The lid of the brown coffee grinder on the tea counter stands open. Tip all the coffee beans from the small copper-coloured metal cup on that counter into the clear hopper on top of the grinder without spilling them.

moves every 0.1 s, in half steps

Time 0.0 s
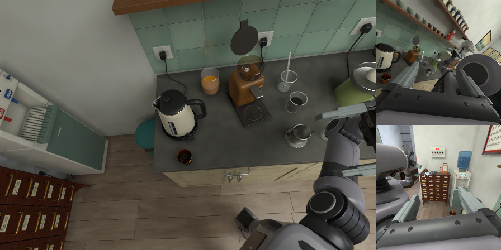C564 R553594278401507487486480597094e605658308 L470587224564508576572457445094e410648164

hold
R493506505499500498500
R485514510500500496500
R466530523500498489500
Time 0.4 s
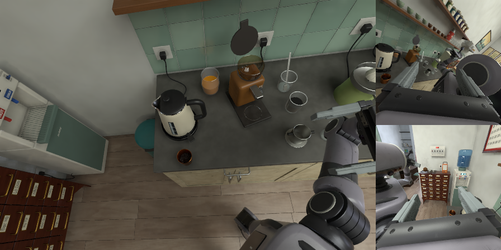C564 R551596279401509487485480597094e604659308 L470587224564508577572457445094e410648164

R446546537500498483500
R430564546499498477500
R421574550502498473500
R417580547502498469500
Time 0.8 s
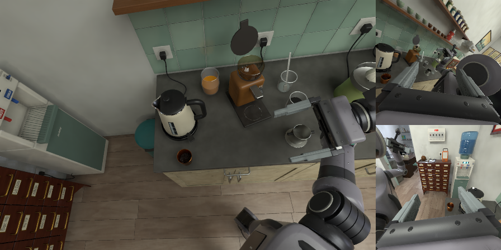C564 R536609289405526484480483596094e603665306 L470587224564508577572457445094e410648164

R417582547502498467500
R419584544502498467500
R420586541502498469500
R423588538502500469500
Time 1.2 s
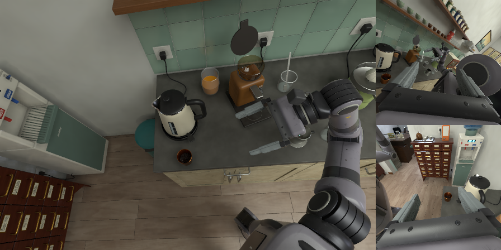C564 R519627297414547482474488596094e606662306 L470587224564508577572457445094e410648164

R422590536502500469500
R436576528502500473500
R458552519501500482500e525420507
R473534513503500490500
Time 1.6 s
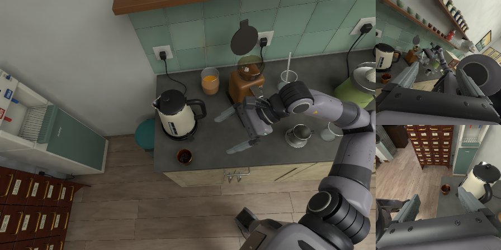C564 R508641302423561482471492595094e611647308 L470587224564508577572457445094e410648164

R475530512501502493500e510438503
R476530514501502491500e486472512
R476530514501502491500e465520521
R460548514501500487500e431556532
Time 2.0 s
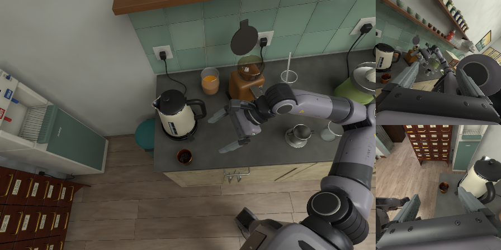C564 R503647304427566483471493595094e609642310 L470587224564508577572457445094e410648164

R442578517501500480500
R431596517502500478500
R432600515502500478500
R437602510501500480500
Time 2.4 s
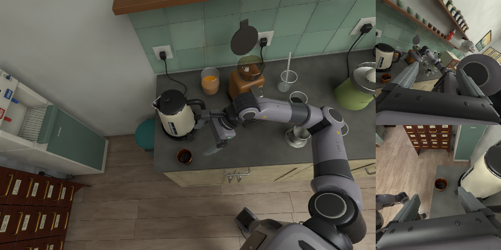C564 R489667308438577482469497595094e590655316 L470587224564508577572457445094e410648164

R438606506500502485500
R447602502502502488500
R455598497501502491500
R470578495500502494500
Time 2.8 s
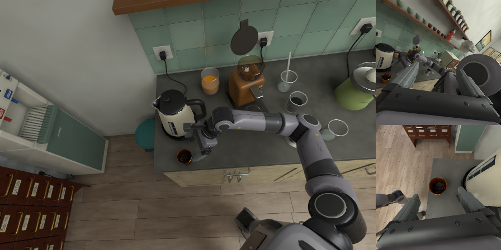C564 R479685308444581483470499595094e578664315 L470587224564508577572457445094e410648164

R483554496
R493526499
R497510499
hold
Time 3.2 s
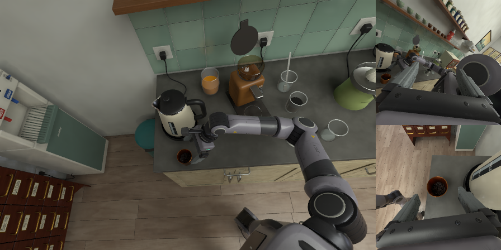C564 R476692307445582483470500595094e576667314 L470587224564508577572457445094e410648164

hold
R491512495
R481530490
R468552485
R462564485
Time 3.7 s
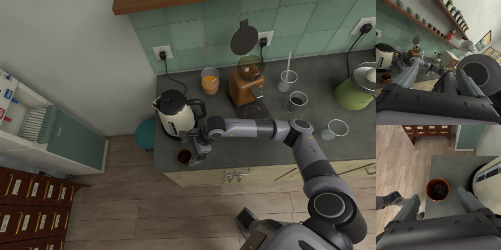C564 R472698305445582483470500596094e573670313 L470587224564508577572457445094e410648164

R462564485502498499500
R467554488
R475538493
R485524495
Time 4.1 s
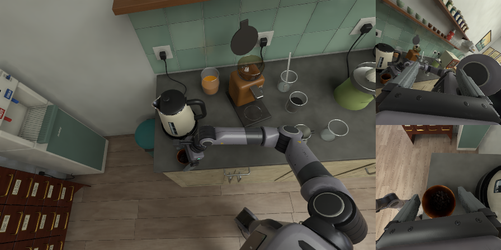C564 R465709303446582483470500595094e567675310 L470587224564508577572457445094e411648164

hold
R499504498
R500500500
R500500500500500500460
R500500500500500500460
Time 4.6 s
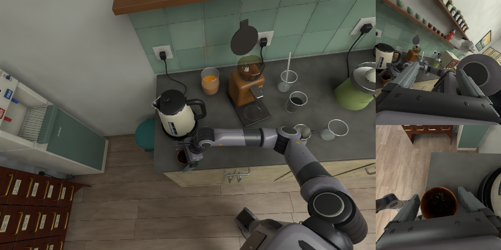C564 R464711302445582483470500595094e566676309 L470587224564508577572457445094e410648164

R500500500500500500460
hold
R500500500500500500460
R500500500500500500490
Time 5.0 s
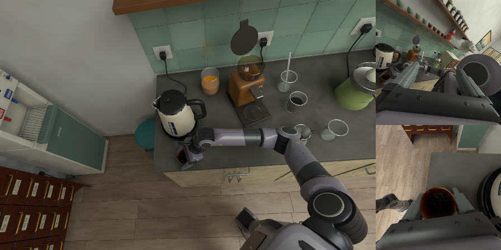C564 R464711302445582483470500595067e566676309 L470587224564508577572457445094e411648164

R500500500500500500490
R500500500500500500490
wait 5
R500488500
R503472503498502501500
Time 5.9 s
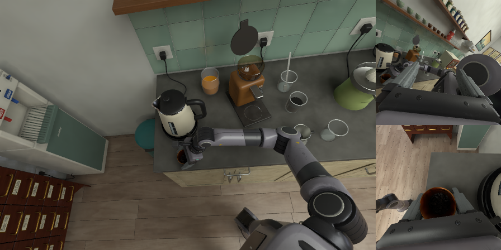C564 R464711302446582483470500595067e566675310 L470587224564508577572457445094e411648164

R512438508
R523410514
R537392522500502500500
R551392529
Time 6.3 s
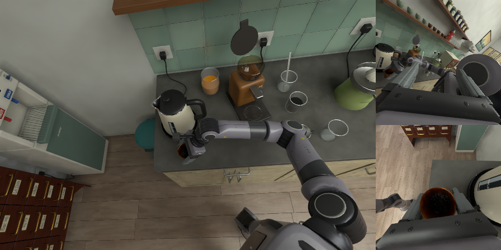C564 R469694305445582483471500596067e569669314 L470587224564508577572457445094e411648164

R563394537500504500500
R568398544498504501500
R573404548498504501500
R576408553498506501500
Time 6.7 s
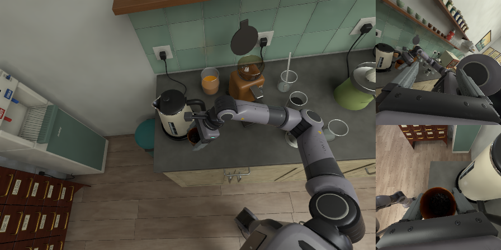C564 R483673314444582485474500596067e579659318 L470587224564508576572457445094e411648164

R577414557496512500500
R579420561490518497500
R578428565486526497500
R577434568481532497500
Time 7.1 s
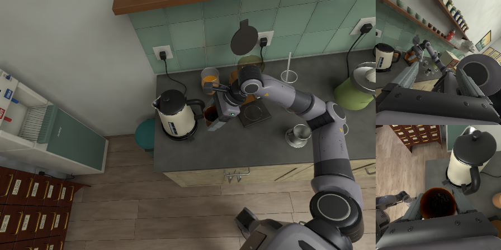C564 R499656326443581487486506599067e590649318 L470587224564508576572457445094e411648164

R571442568477538496500
R563452565474542495500
R555464560472544496500
R545474553473542498500
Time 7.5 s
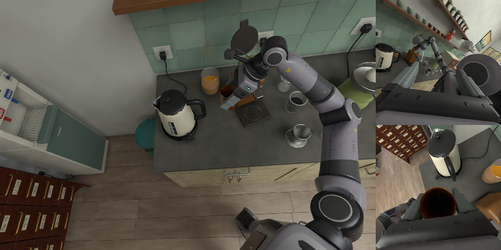C564 R513646340442581488515524596067e596643317 L470587224564508577572457445094e411648164

R531482539480532499500
R516490524487520499500
R506496510
hold
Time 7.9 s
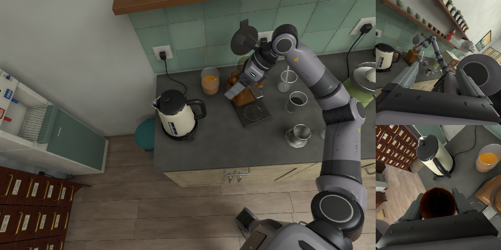C564 R517643346441580489530534589067e597642317 L470587224564508577572457445094e411648164

hold
hold
R500500500500502500500
hold
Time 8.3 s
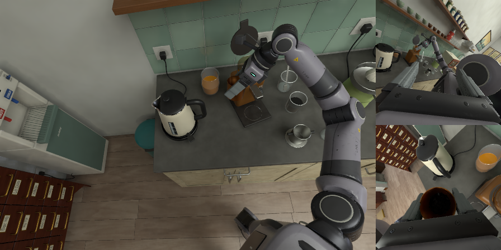C564 R517643346441580490530534589067e597642317 L470587224564508577572457445094e410648164

R503498503498504501500
R506496510494508500500
R514494523487518499500
R521492535478532498500
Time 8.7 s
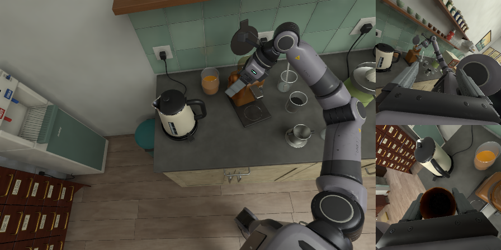C564 R519643348440579490536538585067e597641317 L470587224564508577572457445094e410648164

R523492545470542499500
R521496547466548501500
R519500546464548502500
R518502544463548500500
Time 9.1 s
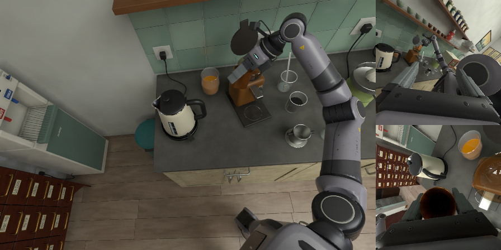C564 R523642357437577491560556557067e596640317 L470587224564508577572457445094e410648164

R514504540463546500500
R511506537462548502500
R509506533461546505500
R508506531459544506500
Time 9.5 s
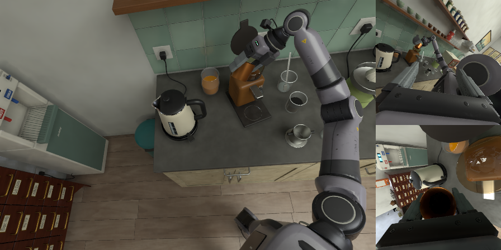C564 R526643365432573491571568517067e595640318 L470587224564508577572457445094e410648164

R506504530460540508500
R506504526461538510500
R506502521463532511500
R506502519466528512500
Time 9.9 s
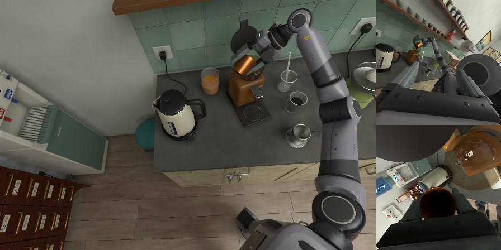C564 R527644371426566490566571478067e594641318 L470587224564508577572457445094e410648164

R502500516469526513500
R503500514470522512500
R505500511473518513500
R503500507475516512500
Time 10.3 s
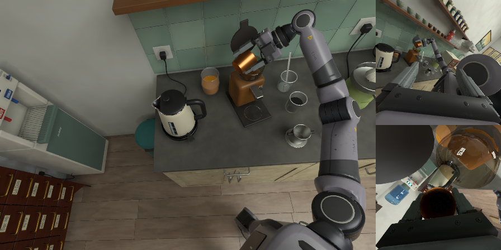C564 R528644374418556489554569452067e594642318 L470587224564508577572457445094e410648164

R502500506477514514500
R502498506478512515500
R502500506479510517500
R504498505480508519500
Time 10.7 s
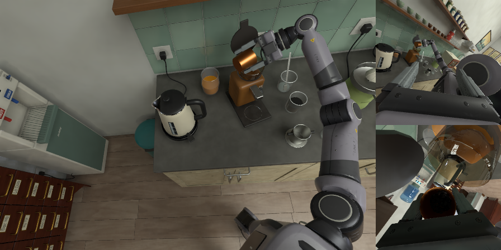C564 R528644375412545488542565437067e596644317 L470587224564508577572457445094e410648164

R504498505480506521500
R504498505481506523500
R502498504481504523500
R503498503483504522500
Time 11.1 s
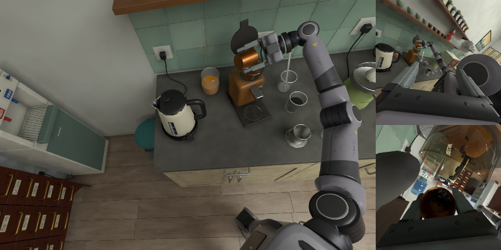C564 R529643376405529487529561426067e597647316 L470587224564508577572457445094e410648164

R503496503484502524500
R506496504485502526500
R503494503485500526500
R505494502486500525500
